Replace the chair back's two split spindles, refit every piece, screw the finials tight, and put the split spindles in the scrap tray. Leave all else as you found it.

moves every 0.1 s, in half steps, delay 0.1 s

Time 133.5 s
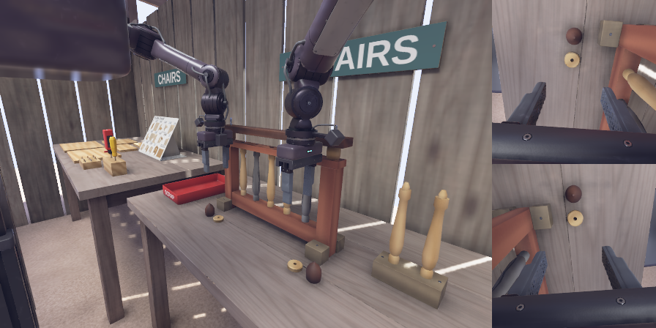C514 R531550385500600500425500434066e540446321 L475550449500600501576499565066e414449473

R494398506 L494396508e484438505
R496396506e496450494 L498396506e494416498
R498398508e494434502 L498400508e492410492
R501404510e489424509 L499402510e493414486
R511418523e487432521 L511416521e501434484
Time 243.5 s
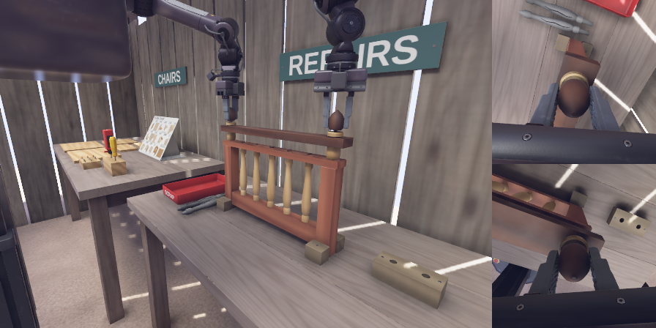C514 R555513400500600500587500451035e537422330 L486513479500600500567500575035e416417467

R496500498500610500500e499502510 L496500498502610500500e508508498
R496500498500610500500 L496500498500610500500
R496500498500610500500e501506510 L496500498500610500500e508504496
R496500498500610500500e499498514 L496500498500610500500e506512502
R496500498500612500500 L496500498500610500500
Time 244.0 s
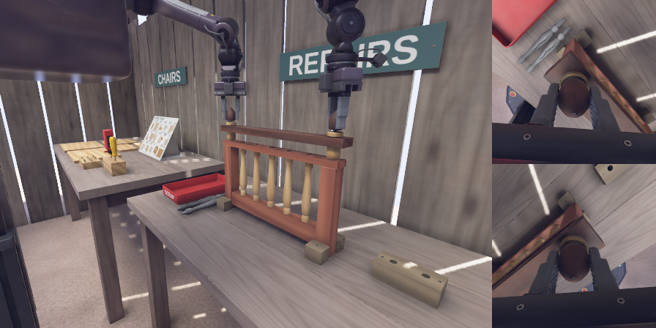C514 R555513400500600500501500400035e537424330 L486513479500600500598500480035e416416467

R496500498500612500500e499500512 L496500498500610500500e508506498
R496500498500610500500 L498500498500610500500
R496500498500610500500e499498512 L498500498500610500500e508508498
R496500498500610500500e497496514 L498500498500610500500e508512502
R496500498500610500500 L498500498500610500500
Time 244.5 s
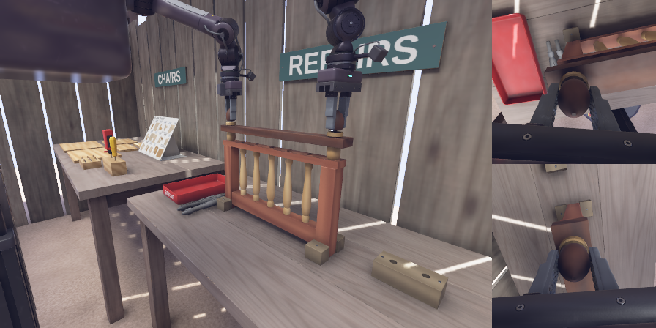C514 R555513400500600500414500449035e537424330 L486513479500600500531500405035e416416467

R496500498500610500500e499502510 L498500498500610500500e508504496
R496500498500610500500 L498500498500610500500e508510500
R496500498500610500500e499500510 L496500498500610500500e508508498
R496500498500610500500e499500512 L498500498500610500500e508506498
R496500498500610500500 L498500498500610500500
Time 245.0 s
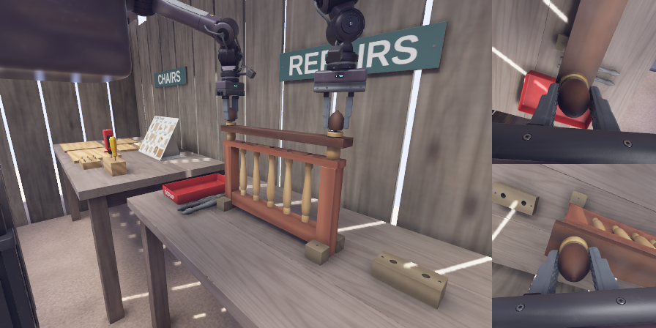C514 R555513400500600500413500549035e537424330 L486513479500600500433500425035e416416467

R496500498500602500511 L498500498500602500511
R496500498500564500500 L498500498500564500500
L498500498500524500500
hold
hold
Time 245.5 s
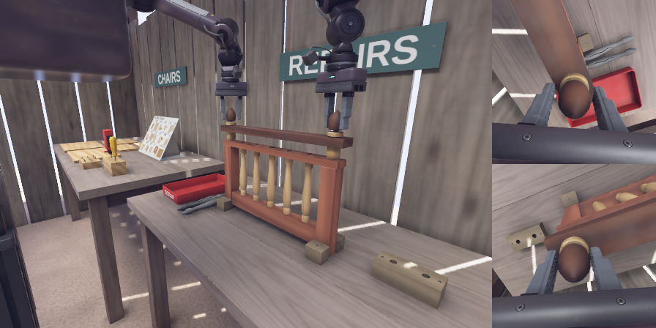C514 R555513399500600500456500590045e538426330 L487513478500600500403500477046e417414466

R498498500
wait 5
R498498500
hold
hold
hold
R496498500500454500500e495486514 L496500498500454500500
R496498500500408500500 L496500498500406500500
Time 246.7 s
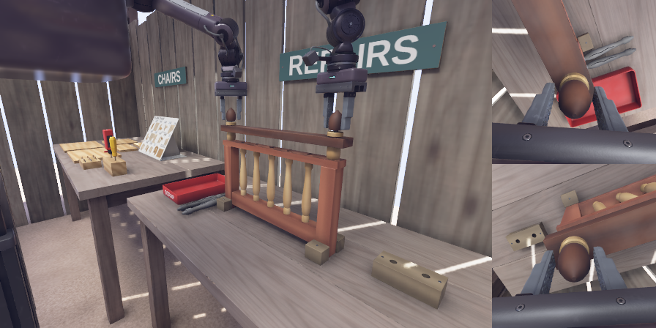C514 R555513400500600500456500590046e538426330 L486513479500600500403500476046e417414466

R498496500500392500500 L496498500500390500500
R496498500500390500500 L496498500500390500500
R498498498500390500500e493480514 L496500500500390500500
R498498498500390500500 L498500500502390500500
R496498500500390500500 L498498500502390500500e504514502
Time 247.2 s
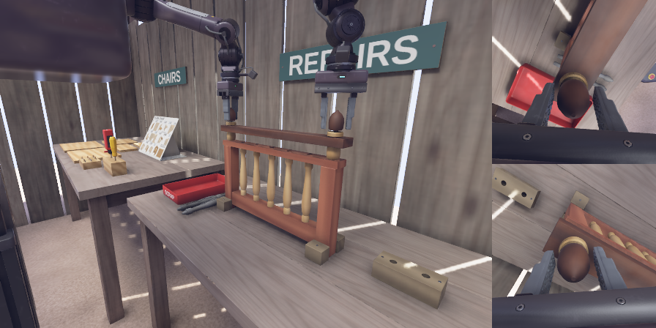C514 R555514400500600500401500514046e536421331 L486514479500600500465500406046e415421469

R496498500500390500500 L496498498500390498500e504506500
R496498498500390500500e497496510 L496498498500390498500e504502498
R498498498500390500500 L496498498500390500500e508508498
R498500498500390500500e500502508 L498498498500390500500e510502497
R498498500502390500500 L498500498500390500500e508500496
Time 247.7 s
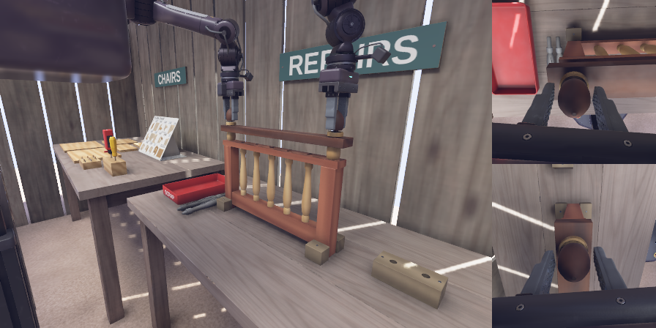C514 R555513400500600499438499421046e535417332 L486513479500600500564500423046e415423470

R498498498502390500500e502506506 L498498498500392500500e508500496
R496496500500390500500 L496498500500390500500e506506498
R496498498500390500500e502506508 L496498500500390500500e506504496
R496498500500390500500 L496500500500390500500e508502496
R498498498500392500500e502506508 L498498498500390500500e508502496
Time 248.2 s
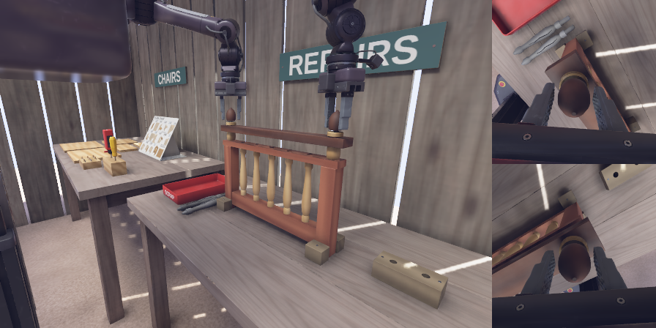C514 R555513400500600500538500407046e535417332 L486513479500600500599500517046e415423470

R498498500500390500500 L498498498500390500500e508502496
R498500498502390500500e502506506 L496500498500390500500e506506498
R496498500502390500500 L496500500500390500500e504502498
R496498498500390500500e502506506 L496498500500390500500e508502496
R498496500500390500500 L498496498500390500500e508500496
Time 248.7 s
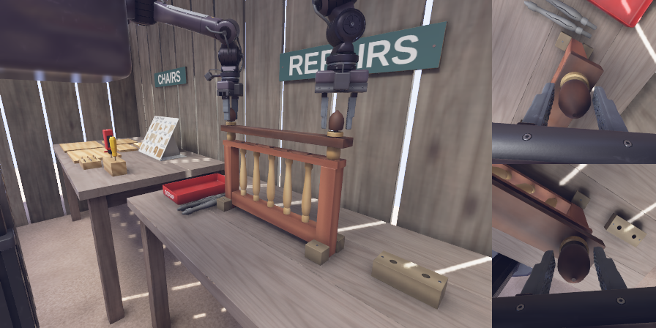C514 R555513400500600500599500486046e535417332 L486514479500600500535500594046e415423470

R498498498500390500500e500504508 L498500498500390500500e508506498
R498498500500390500500 L496500500500390500500e506504498
R496500498500390500500e495492512 L496498500500390500500
R496496500500398500500 L498498498500398500500
R498498498500436500500 L496500498500436500500
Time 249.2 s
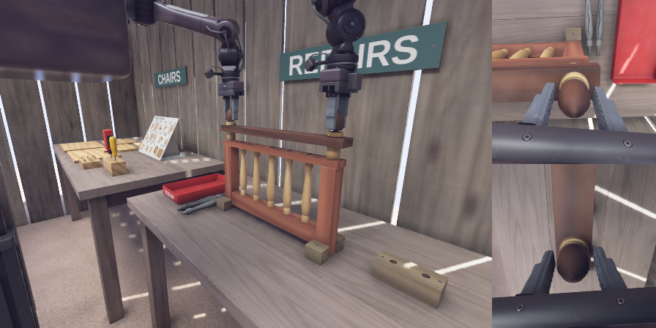C514 R555513400500600500562500579046e535416333 L486513479500600500436500577046e415423470

hold
hold
R496498500500500500460 L496498498500500500460
R496498500500500500460 L496498498500500500460
R496498500500500500460 L498498500500500500460
hold
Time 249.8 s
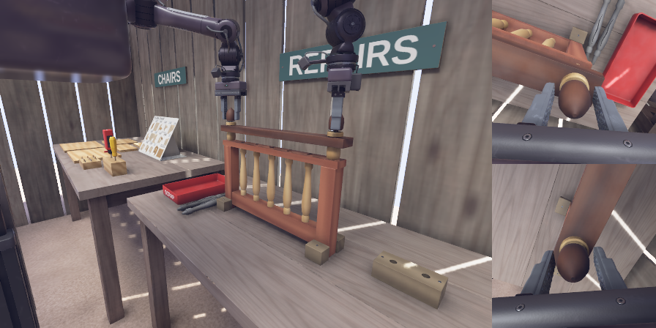C514 R555513400500600500537500593046e534415333 L486513478500600500417500556046e414425471

R498498500502500498465 L498500498500500498466
hold
R498498500500508500500 L498500498500508500500
R498498500500548500500 L498500498500548500500e508488492
R498498500500588500500 L498500498500588500500
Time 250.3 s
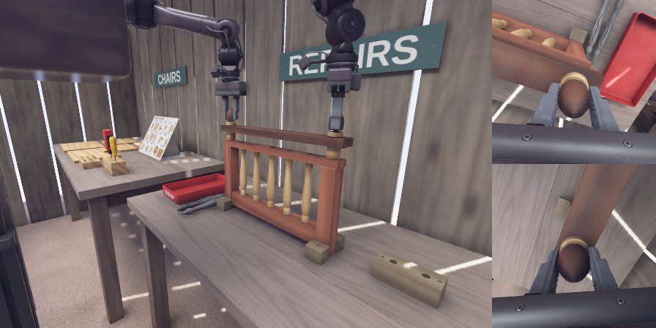C514 R555513400500600500539500592034e534415333 L486513479500600500418500558034e415425471

R498498500500606500500 L498500498500606500500
R498498500500610500500 L498500498500610500500e509478488
R498498500500610500500 L498500498500610500500
R498498500500610500500 L498500498500610500500
R498498500500610500500 L498500498500610500500
